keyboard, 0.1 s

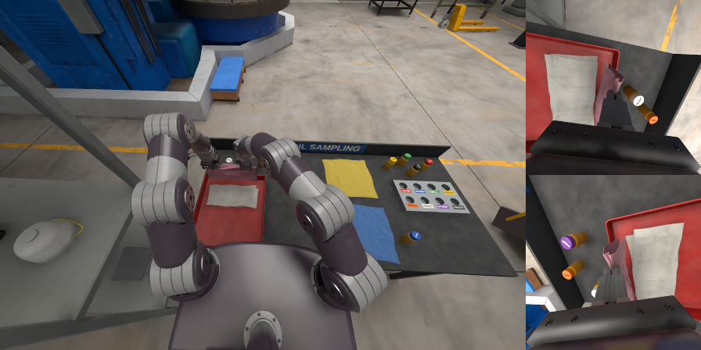R -73 707 536, 1 97 26, -5 26 -96, 3. L -250 709 545, -4 97 26, 7 -25 96, 3. Base. Camera 879, 0 82 57, 100 0 0

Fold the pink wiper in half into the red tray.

R> x3 L> x2
